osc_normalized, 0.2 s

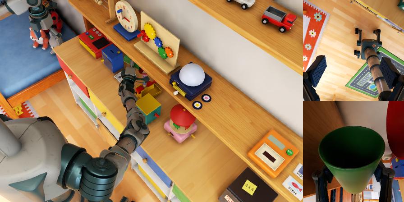R 758 8 296, 96 26 10, 7 13 -99, 64. L 479 268 561, 0 0 -100, 0 -100 0, 96. Base. Camera -153 -457 1365, 53 20 -82, 39 -92 2

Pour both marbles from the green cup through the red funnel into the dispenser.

[-0.105, 0.025, 0.000, -0.040, 0.003, 0.000, -0.15, 0.000, 0.000, 0.000, 0.000, 0.000, 0.000, -1.00, 0.000, 0.000, 0.000]
